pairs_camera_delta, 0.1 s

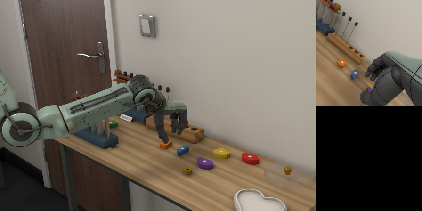R 42 93 1484, 14 86 49, 60 -47 65, 40, tips 19 26 148, 31 86 150, 8 85 150, -14 48 80. Base. Camera 749, -5 -93 -36

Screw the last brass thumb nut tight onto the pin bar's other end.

position x=+32 y=+27 z=-23 rotation rx=-5.1 ry=+3.1 rz=+5.4 thumb thumb_x=+0 thumb_y=+0 thumb_z=+0 index index_x=+0 index_y=+0 index_z=+0 middle middle_x=+0 middle_y=+0 middle_z=+0 ring ring_x=+0 ring_y=+0 ring_z=-1 | base forward=+0 left=+0 turn_left=+0.0
